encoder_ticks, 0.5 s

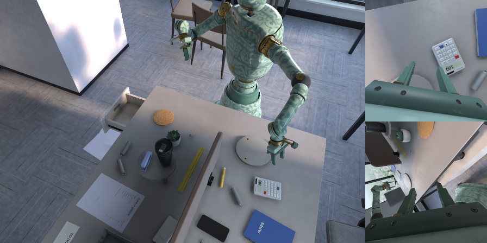R joints 50 28 -23 118 -140 114 23, 477 -88 997, 14 72 -68, 1 -69 -72, 50. L joints -51 100 37 61 -118 81 62, 386 753 881, -8 35 -94, 98 21 -1, 53. Torso joints 267. Base. Camera 1135 1126 2053, -28 -56 -78, -89 46 -1
2622,2366,1786,3388,461,3339,2314,50,1469,3189,2471,2740,705,2971,2757,53,267,0,0,2048

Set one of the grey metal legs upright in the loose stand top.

2622,2367,1787,3388,461,3339,2313,50,1472,3188,2471,2742,703,2973,2758,53,267,-31,71,1987
